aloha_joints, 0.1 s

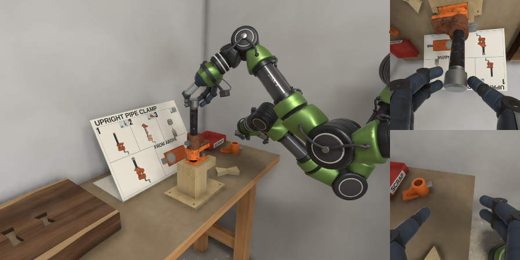R joints 7 9 123 -44 -89 152, 462 -454 145, -28 -72 -63, -95 31 7, 74, tips 0 -46 145, 12 45 147, -12 45 147. L joints -42 61 73 -37 -94 -96, 690 -241 341, 42 -44 -80, 71 70 -1, 37, tips 0 28 145, 12 -26 147, -12 -25 146. Torso joints 495. Base. Camera 611 558 528, 9 -94 -33, -100 -10 1
[-0.728, 1.069, 1.273, -0.654, -1.635, -1.678, 0.29, 0.000, 0.028, 0.145, 0.012, -0.026, 0.147, -0.012, -0.025, 0.146, 0.130, 0.161, 2.138, -0.767, -1.559, 2.658, 0.59, 0.000, -0.046, 0.145, 0.012, 0.045, 0.147, -0.012, 0.045, 0.147, 0.495, 0.000, 0.000, 0.000]

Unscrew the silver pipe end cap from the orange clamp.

[-0.596, 1.053, 1.308, -0.167, -1.454, -2.112, 0.29, 0.000, 0.027, 0.145, 0.012, -0.028, 0.147, -0.012, -0.027, 0.146, 0.131, 0.161, 2.138, -0.767, -1.558, 2.658, 0.59, 0.000, -0.046, 0.146, 0.012, 0.045, 0.147, -0.012, 0.045, 0.147, 0.495, 0.000, 0.000, 0.000]
